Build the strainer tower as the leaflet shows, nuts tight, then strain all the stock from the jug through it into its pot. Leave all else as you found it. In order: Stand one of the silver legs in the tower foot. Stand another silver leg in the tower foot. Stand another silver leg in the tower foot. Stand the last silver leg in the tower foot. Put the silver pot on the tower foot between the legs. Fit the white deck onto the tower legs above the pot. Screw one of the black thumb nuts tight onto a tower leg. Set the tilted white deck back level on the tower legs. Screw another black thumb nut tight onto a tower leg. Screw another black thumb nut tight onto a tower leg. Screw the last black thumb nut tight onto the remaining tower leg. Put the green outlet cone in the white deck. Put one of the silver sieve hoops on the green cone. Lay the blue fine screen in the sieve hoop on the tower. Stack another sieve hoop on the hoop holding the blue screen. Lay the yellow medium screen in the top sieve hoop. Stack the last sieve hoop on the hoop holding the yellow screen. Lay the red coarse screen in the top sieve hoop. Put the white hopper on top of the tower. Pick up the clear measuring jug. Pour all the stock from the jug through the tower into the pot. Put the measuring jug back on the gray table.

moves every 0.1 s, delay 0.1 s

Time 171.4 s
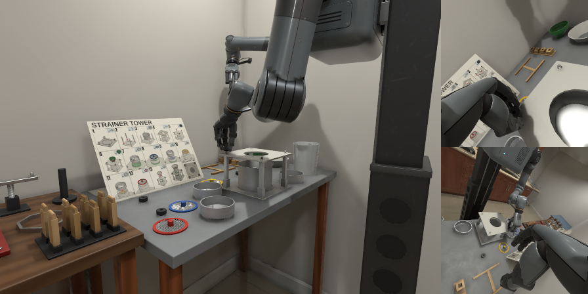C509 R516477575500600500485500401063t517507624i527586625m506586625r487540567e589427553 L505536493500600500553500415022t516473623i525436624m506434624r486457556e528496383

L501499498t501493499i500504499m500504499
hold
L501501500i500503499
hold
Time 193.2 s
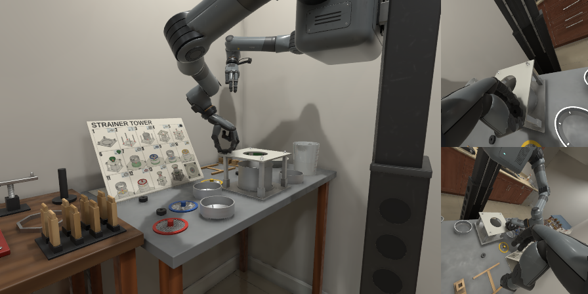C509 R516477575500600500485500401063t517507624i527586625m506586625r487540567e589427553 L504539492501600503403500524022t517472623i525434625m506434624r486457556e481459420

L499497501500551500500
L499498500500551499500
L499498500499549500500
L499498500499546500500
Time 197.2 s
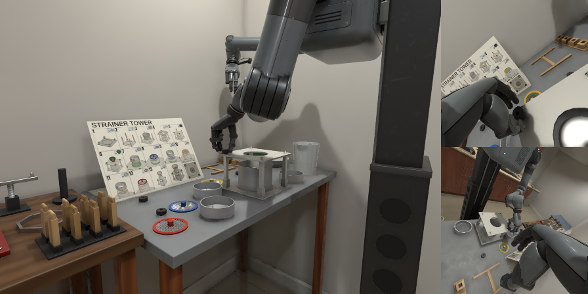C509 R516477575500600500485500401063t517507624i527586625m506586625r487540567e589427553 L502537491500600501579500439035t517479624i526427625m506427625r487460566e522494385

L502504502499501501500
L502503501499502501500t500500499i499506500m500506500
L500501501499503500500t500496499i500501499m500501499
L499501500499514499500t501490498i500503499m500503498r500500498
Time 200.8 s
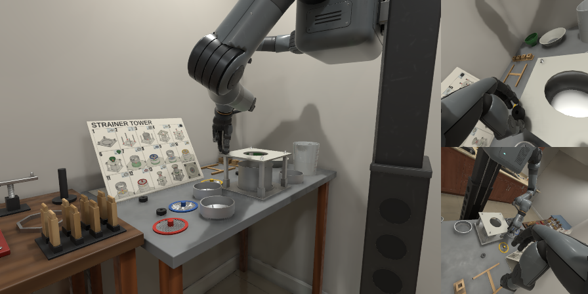C509 R516477575500600500485500401063t517507624i527586625m506586625r487540567e589427553 L503537492501600500530499405034t516478623i526427625m506428624r487460563e500483379

L500500500500454502500m500499500
L500500501499459502500
L501500501499466501500
L500500500499479501500t501500501
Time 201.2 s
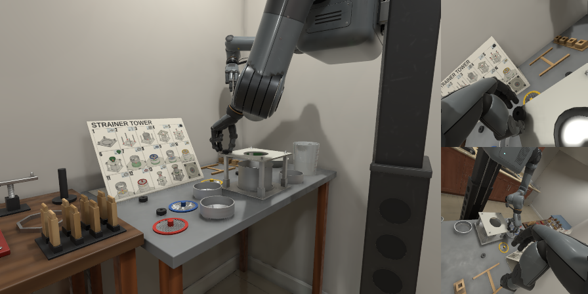C509 R516477575500600500485500401063t517507624i527586625m506586625r487540567e589427553 L503537492501600500582499443036t516479623i526427625m506427624r487460566e520494387

hold
hold
Lt501498500
L501500500i500503500m500502501r500500501
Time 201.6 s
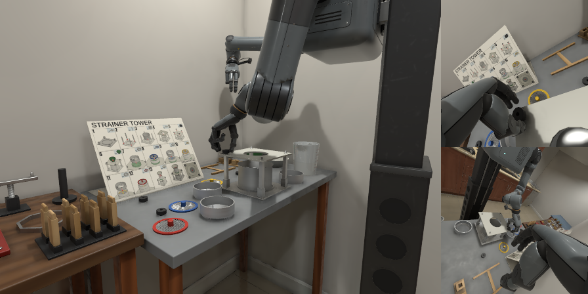C509 R516477575500600500485500401063t517507624i527586625m506586625r487540567e589427553 L502538492501600500591499460037t517480624i526427625m506427624r487460566e525495391

L503502500i500505500m500504500
L504503500500501501500t500499500m500505500
L502502500500502501500i500505500m500505500
L500501500500505500500i500504500m500505500
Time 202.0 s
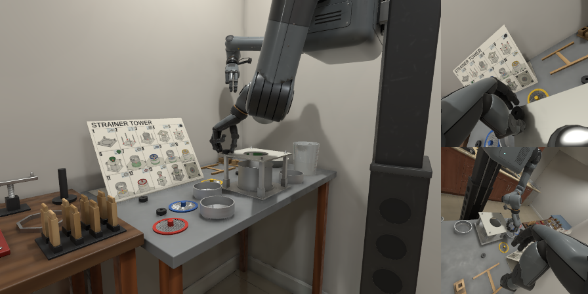C509 R516477575500600500485500401063t517507624i527586625m506586625r487540567e589427553 L503538492500600500591500459032t517479624i526431625m506431624r487460567e525495391

L500500499500517499500t500495499i500501500m500501500r500500499
L500500499500531499500t500488498i500504499m500503499r500500498
L499501499500541499500t501482496i499507498m500506498r500500497
L499501498500546498500t501482496i499509498m500508497r500500497
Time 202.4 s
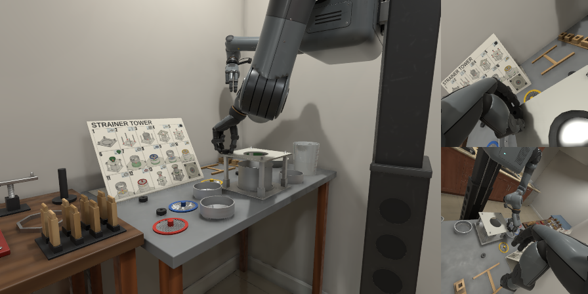C509 R516477575500600500485500401063t517507624i527586625m506586625r487540567e589427553 L504538492500600500578500437025t517475623i525434625m506434624r487460566e520494386

L498501498500548498500r500500497
L498501499500549498500t501483495i499509498m500508497r500500497
L497501499500548499500r500500497
L497501498499549499500r500500497
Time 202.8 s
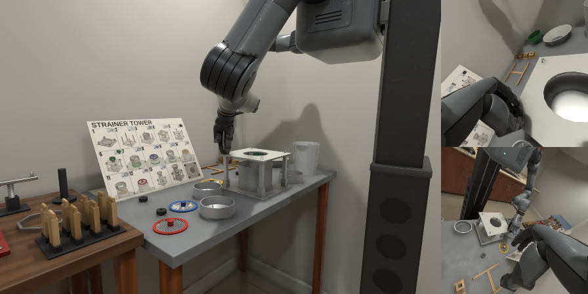C509 R516477575500600500485500401063t517507624i527586625m506586625r487540567e589427553 L504538492500600500518500402022t518473623i525436624m506435624r487460562e500483379

L497501498499549498500
L496500498499549498500t500484495r500499497
L496500499499548499500
L496499499499549499500
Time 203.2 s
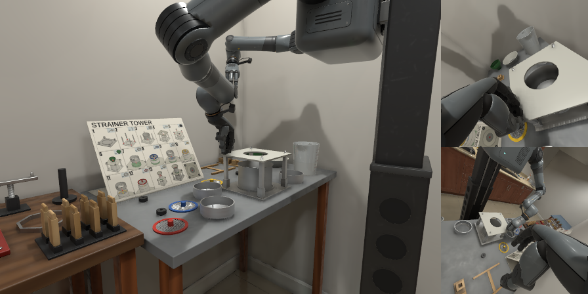C509 R516477575500600500485500401063t517507624i527586625m506586625r487540567e590427553 L505538492499600500447500415021t518473623i525435625m506435624r487460559e479463388

L497498500500550498500t499485496i499509497r500499499
L498497501500550498500
L498497501500549499500
L497496501500549499500
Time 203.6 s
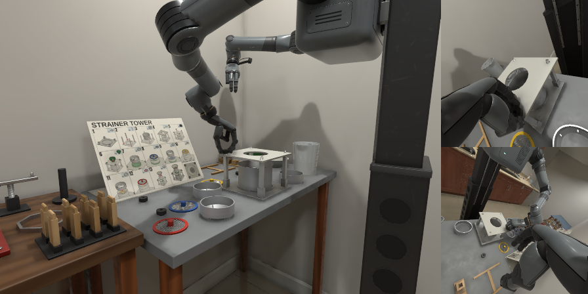C509 R516477575500600500485500401063t517507624i527586625m506586625r487540567e589427553 L505539492500600501404500473022t519472623i525435625m506435624r487458557e476457406

L498496501500544500500
L499497501500537500500
L499497501499523500500
hold
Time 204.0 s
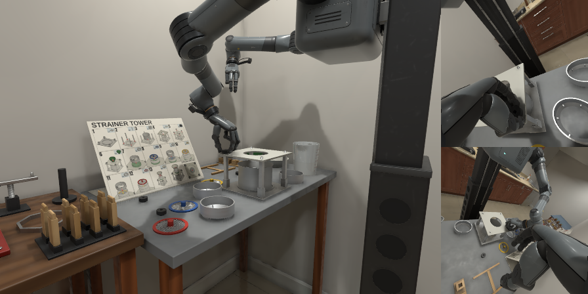C509 R516477575500600500485500401063t517507624i527586625m506586625r487540567e589427553 L505539492501600502407500536022t518472623i525434625m506435624r487458557e481457422

Lt498486496i499510497r500499499
hold
Lt499489497i499508498m500506498
L499496501500501501500t500496499i500502499m500502499r500500501
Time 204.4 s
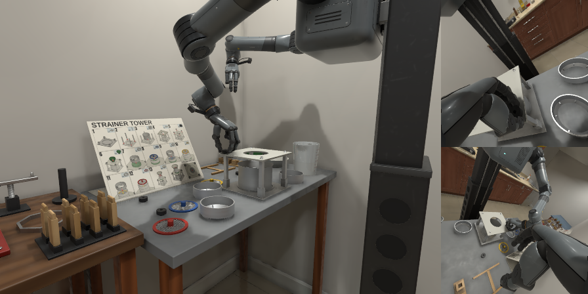C509 R516477575500600500485500401063t517507624i527586625m506586625r487540567e589427553 L505539492501600501410500543022t517472623i525434625m506434624r486457556e482457424

L500495501t501500500i500499500m500499500r500501501
L500495501499502501500t501501500i500499500
L499495500499499501500t501502500i500499500m500499500
L500498500499486501500t500503500i500498500m500499500
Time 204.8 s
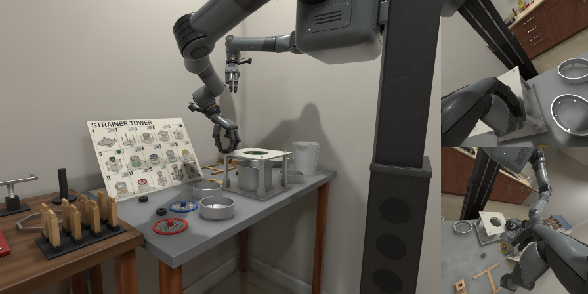C509 R516477575500600500485500401063t517507624i527586625m506586625r487540567e589427553 L505538492500600501410500544025t518473623i525432625m506432625r487458557e482456425

L500500500500470501500t500505500i500495500m500495500r500500501e489500476
L499501499500460501500t499504500i500495499m500495499r500501505
L499501498500454501500t499503500i500496499r500501505
L500501499500452501500t499502500i500498500m500499500r500501506
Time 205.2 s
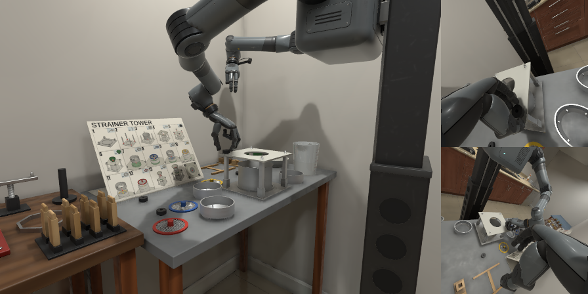C509 R516477575500600500485500401063t517507624i527586625m506586625r487540567e589427553 L504537492499600500400499507033t518477623i526428625m506428625r487458559e478456416

L501501499501451501500i500500501r500501505
L500502499501451501500i500501500
L500502499500453501500i500502500r500500502
L501501499500453501500r500500501
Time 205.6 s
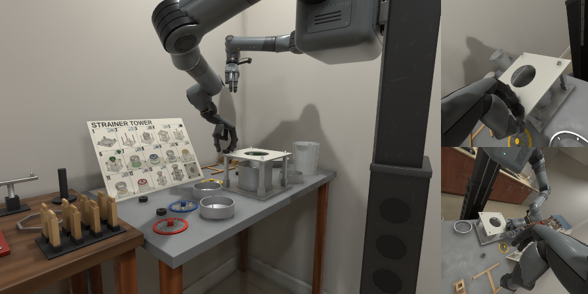C509 R516477575500600500485500401063t517507624i527586625m506586625r487540567e589427553 L504537492499600499421498439036t517479623i526426625m506427625r487460565e476457397

L501501500501453501500e523531464
L502501501502453502500
L502500501501452502500
L502499501501451502500
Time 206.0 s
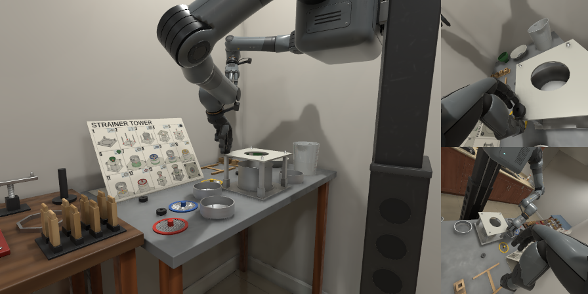C509 R515477575500600500485500401063t517507624i527586625m506586625r487540567e589427553 L504537492501600498479499402036t517479623i526427625m506427625r487460566e484469383

L501500501501451502500
L500500501500451502500
L500500501500451502500
L500500501500455502500
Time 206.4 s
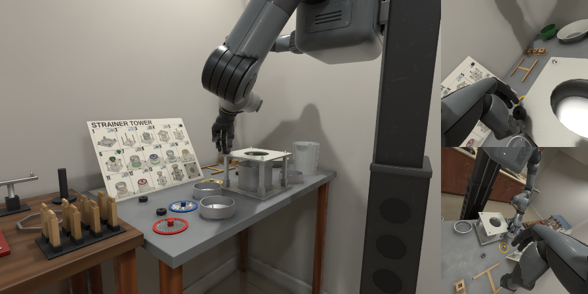C509 R516477575500600500485500401063t517507624i527586625m506586625r487540567e589427553 L503537492502600500550499414036t517479623i526427625m506427625r487460566e506487380

L500499500499460502500
L501499500499475502500
L501500500500490502500
hold
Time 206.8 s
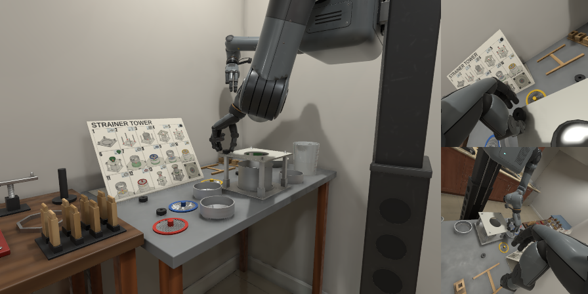C509 R516477575500600500485500401063t517507624i527586625m506586625r487540567e589427553 L503537492501600500588499453037t517480623i526427625m506427625r487460566e522494389

hold
L500500500t500501500i500502500m500502500
L501502500499501500500i500505500m500505500
L503504500m500505500
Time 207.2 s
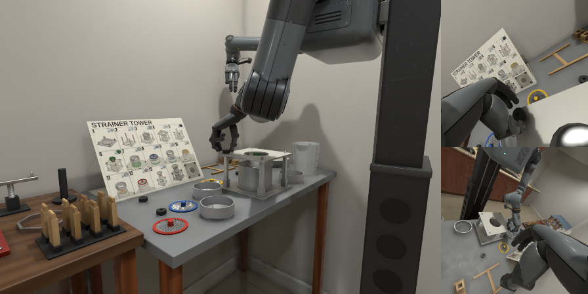C509 R516477575500600500485500401063t517507624i527586625m506586625r487540567e589427553 L503537492500600500589500455036t517480623i526428625m506428625r487460566e522495390

L502503500500502500500i500505500m500505500
L501502500500503500500i500505500m500505500
Li500505500m500505500
Li500505500m500505500
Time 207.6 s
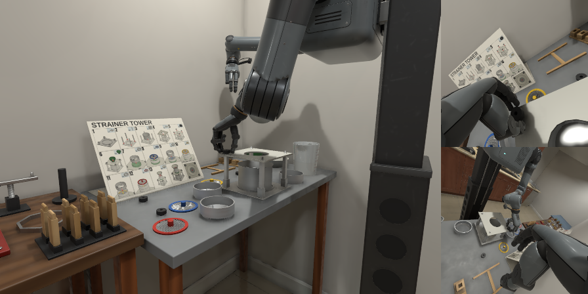C509 R516477575500600500485500401063t517507624i527586625m506586625r487540567e589427553 L504538492500600499588499453031t517481623i525434625m506434625r487460566e522495389

Li499505500m500505500
Li500501500m500505500
L500500500500506500500t500497500i500502499m500501499
L501500499500514499500t501485498i499507498m500506497r500500499
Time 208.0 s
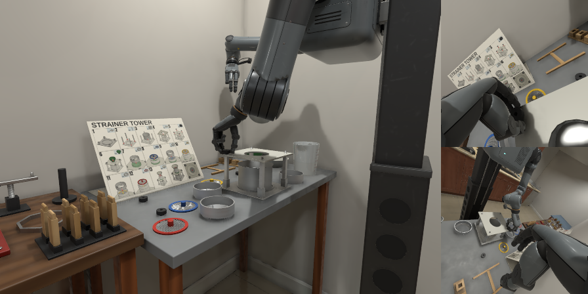C509 R516477575500600500485500401063t517507624i527586625m506586625r487540567e589427553 L504538492500600499588500452026t517481623i525438625m506439625r487460566e522495389

L501500499500518499500t503472493i499514495m500512494r500500497
L500500499500519500500t503470491i499516494m500514493
L500500499500519500500t502470490i498519493m500515493r500500497
L500500499500519499500t502467488i498521492m500516492r500500497
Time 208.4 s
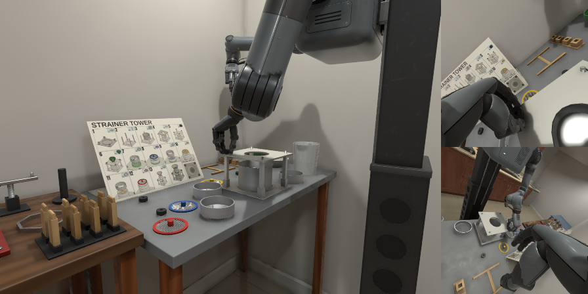C509 R516477575500600500485500401063t517507624i527586625m506586625r487540567e589427553 L504538492500600499571500430021t518477623i525438625m506440624r487460564e515492383

L500500499500519499500t503463486i498523491m500518491r500500497
L500501499500519499500t504460483i498525489m500518490r500500497
L500501499499519499500r500500497
L500501498499519499500m500517491
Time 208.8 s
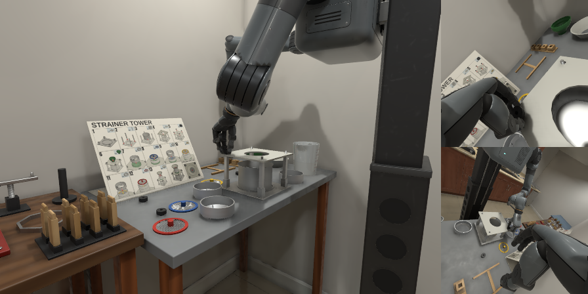C509 R516477575500600500485500401063t517507624i527586625m506586625r487540567e589427553 L504538492500600500551500414020t517476623i525438625m506442624r487460561e509489380

L500501498500519499500r500499498
L500501498499519500500
L500501498499519500500
L499501498499519499500i498526489r500499499
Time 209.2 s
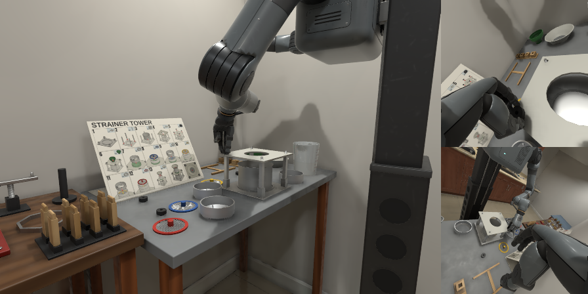C509 R516477575500600500485500401063t517507624i527586625m506586625r487540567e589427553 L504538492499600500525500403019t517475623i525437625m506442624r487459558e501483379

L499501497499515499500
L499501497499510500500
L500501497499507500500
L500501497499507500500
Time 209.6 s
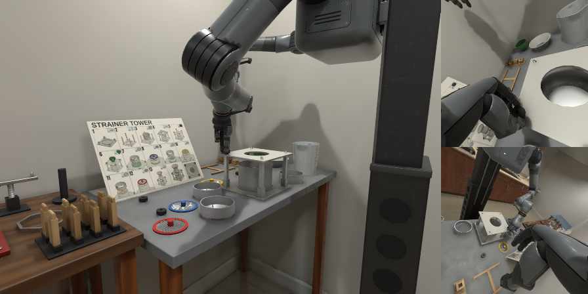C509 R516478575500600500485500401063t517507624i527586625m506586625r487540567e589427553 L504538492499600500503500400019t518475623i525437625m506443623r487458557e494478379

L500501497499507500500
L500502497499507500500t502462484i498528488m500515493r500499499
L500500499500498500500
hold
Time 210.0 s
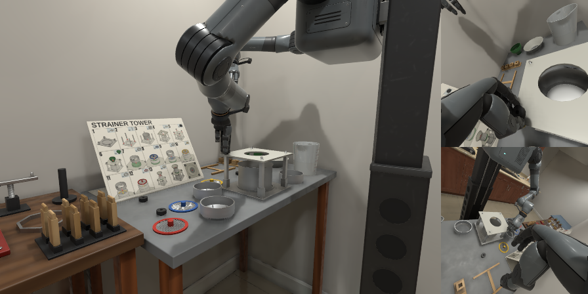C509 R516477575500600500485500401063t517507624i527586625m506586625r487540567e589427553 L504538493500600501494501400019t518475623i525437625m506443624r486458556e492476379

hold
hold
hold
L500490499t501476492i499517494m500509495
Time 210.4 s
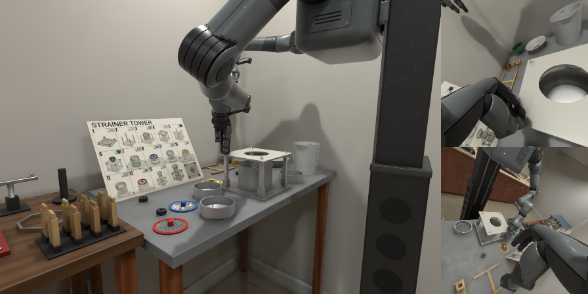C509 R516477575500600500485500401063t517507624i527586625m506586625r487540567e589427553 L504538492500600501498501400019t517475623i525437625m506443624r486457556e493477379

L499481499t500496499i500503499m500502499
L497478499t500501500i500499500m500499500
L496482497t500501500i500498500m500499500
Lt500501500i500498500m500498500
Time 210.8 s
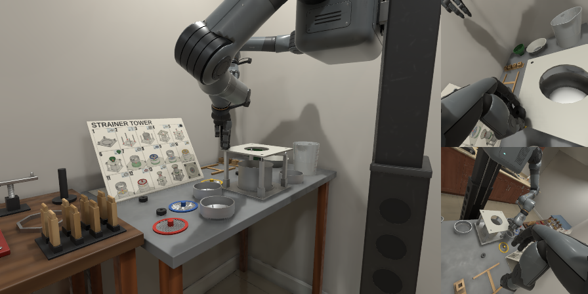C509 R516477575500600500485500401063t517507624i527586625m506586625r487540567e589427553 L504532492499600501498501400022t517477623i525435626m506442624r486457556e491475379

L499498499t500502500i500498500m500496500r500500501
L500500500t500506500i501492499m500487500r500501505
Lt500508500i501490499m500484500
Lt499505500r500501505
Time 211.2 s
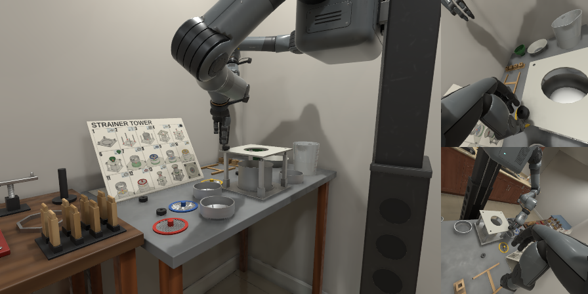C509 R516477575500600500485500401063t517507624i527586625m506586625r487540567e589427553 L503530491499600500498500400028t517479623i525432625m506437624r486457557e490474378

Lt499501500r500501505
Li500499500r500501505
Lr500501504
L500500501
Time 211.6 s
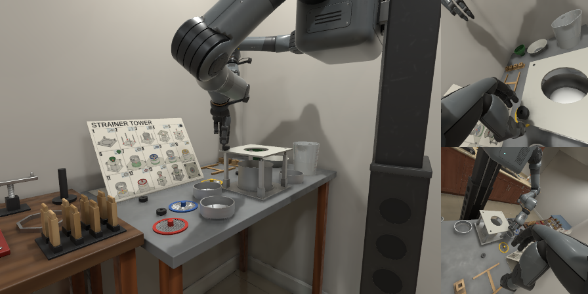C509 R516477575500600500485500401063t517507624i527586625m506586625r487540567e589427553 L503530491499600500498500400043t517483623i526424625m506425624r487459564e490474378

L501502506
L501506510
L501512508501500500500
L500516504
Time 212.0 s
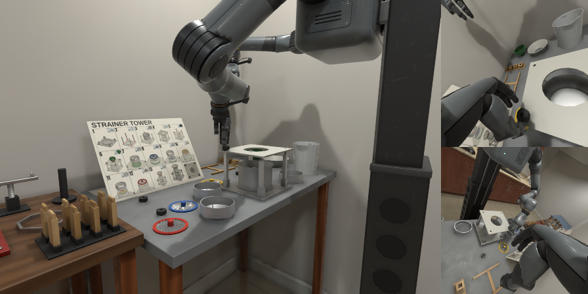C509 R516477575500600500485500401063t517507624i527586625m506586625r487540567e589427553 L503531494500600500498500400042t517483623i526424625m506424624r487460566e490475381

L500516501
L500514500
L500508500t501496500
Lt501494500i500502500m500501500
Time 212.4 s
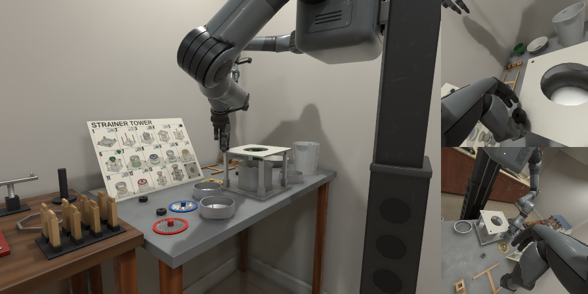C509 R516477575500600500485500401063t517507624i527586625m506586625r487540567e589427553 L503536495499600501498501400045t516486623i526424625m506424624r487460566e492477382

Lt502489499i500505499m500504499r500500498
Lt502483498i499508499m500507498r500500497
Lt502482498
Lt502483498r500500497
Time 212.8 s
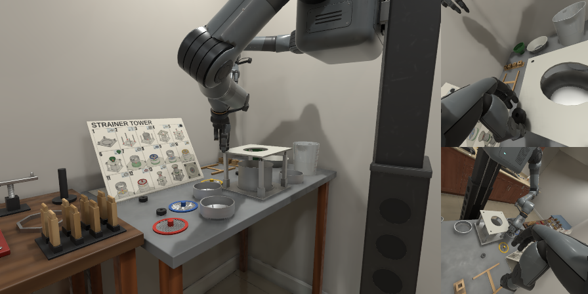C509 R516477575500600500485500401063t517507624i527586625m506586625r487540567e589427553 L503537495499600501498501400041t516485623i526425624m506429623r487460564e492477382

Lt502486499m500501501r500500497
Lt502490499i500505499m500498501
L501506501t502489499r500500497
L501507501t502481497i499509499m500503499
L501509501499502499500t503472494i499513498m500508498r500499498
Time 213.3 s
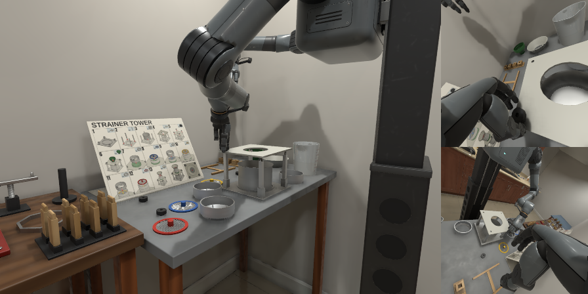C509 R516477575500600500485500401063t517507624i527586625m506586625r487540567e589427553 L503537495499600501498501400041t516484623i526425624m506430623r487460561e492477382

L501510501t503469492i499514497m500509497r500499498
L501511501499499499500t503470493i499515497m500506498
L502511502499487500500t503473495i499514498m500502500r500499498
L503511503500474500500t503478496i499511498m500498501
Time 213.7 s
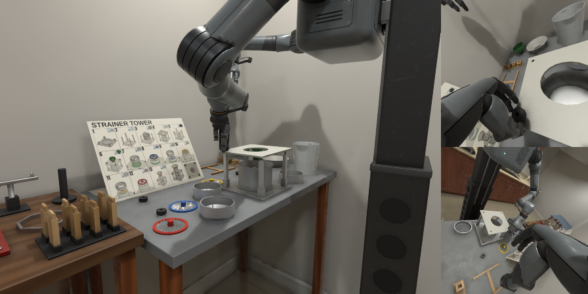C509 R516477574500600500485500401063t517507624i527586625m506586625r487540567e589427553 L503537495500600500499500400034t516482623i526426624m506438621r487459558e492477382

R500502504 L504510503500468500500t504482498i499507500m500496502r500499499
L505509504501468500500t506487499i500502500m500494502
L505508504501479500500t508491500i500499501m500494502
Lt511494501i500497500m500495501
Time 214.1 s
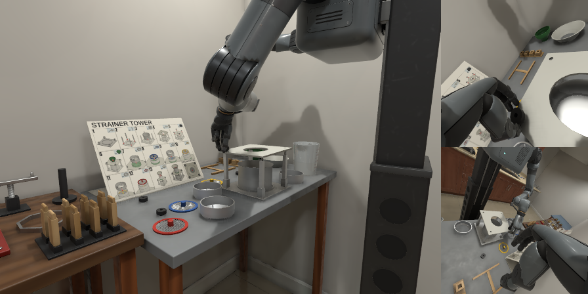C509 R516477574500600500485500401063t517507624i527586625m506586625r487540567e589427553 L502537494500600499540499408030t506480622i525433624m506435623r486457557e506487383

R500501503 Lt509499502i501494501m500494502r501504508
Lt511498502m500496501
R501501502 Lt514496502
R500501502 Lt516495502r500499504
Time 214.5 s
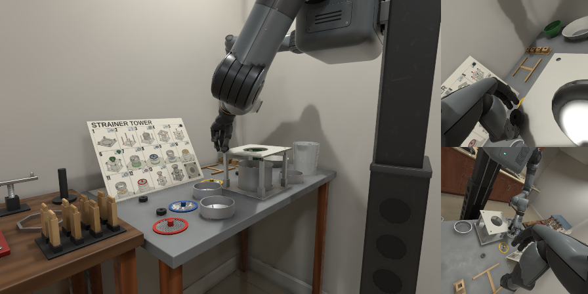C509 R516477575500600500485500401063t517507624i527586625m506586625r487540567e589427553 L502538495499600499545499411038t503482622i526428625m506428625r487461562e508488383

R500501502 Lt519494502
L500500502500500500500t521493502
Lt523492502
Lt522491501
